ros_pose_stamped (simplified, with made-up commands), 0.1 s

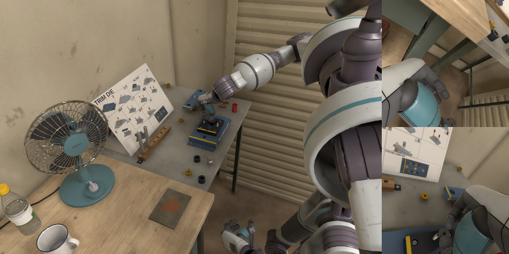R 485 -406 937, 2 -2 -100, 70 -71 3, 6, tips 25 38 134, 27 74 136, 9 55 78. L 221 25 778, -20 -90 -39, -87 -2 49, 40, tips 21 -27 153, 30 -88 155, 6 -88 154. Base. Camera 211 596 1695, 26 -74 -62, -95 -31 -4
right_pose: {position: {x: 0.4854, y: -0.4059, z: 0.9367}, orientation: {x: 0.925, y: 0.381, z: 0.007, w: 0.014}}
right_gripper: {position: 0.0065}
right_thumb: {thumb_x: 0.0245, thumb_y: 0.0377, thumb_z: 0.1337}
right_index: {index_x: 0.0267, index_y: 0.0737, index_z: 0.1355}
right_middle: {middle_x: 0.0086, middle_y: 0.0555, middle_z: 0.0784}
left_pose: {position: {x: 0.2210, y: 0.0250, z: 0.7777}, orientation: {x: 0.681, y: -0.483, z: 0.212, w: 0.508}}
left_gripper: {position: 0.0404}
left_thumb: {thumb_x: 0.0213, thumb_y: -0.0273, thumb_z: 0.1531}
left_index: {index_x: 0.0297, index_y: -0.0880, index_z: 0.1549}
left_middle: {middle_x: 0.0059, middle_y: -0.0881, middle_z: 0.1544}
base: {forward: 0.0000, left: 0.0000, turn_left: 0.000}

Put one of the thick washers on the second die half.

right_pose: {position: {x: 0.4876, y: -0.3961, z: 0.9337}, orientation: {x: 0.929, y: 0.369, z: 0.006, w: 0.014}}
right_gripper: {position: 0.0000}
right_thumb: {thumb_x: 0.0251, thumb_y: 0.0438, thumb_z: 0.1312}
right_index: {index_x: 0.0278, index_y: 0.0680, index_z: 0.1327}
right_middle: {middle_x: 0.0086, middle_y: 0.0552, middle_z: 0.0787}
left_pose: {position: {x: 0.2206, y: 0.0250, z: 0.7778}, orientation: {x: 0.681, y: -0.483, z: 0.213, w: 0.508}}
left_thumb: {thumb_x: 0.0207, thumb_y: -0.0271, thumb_z: 0.1531}
base: {forward: 0.0002, left: 0.0000, turn_left: 0.000}
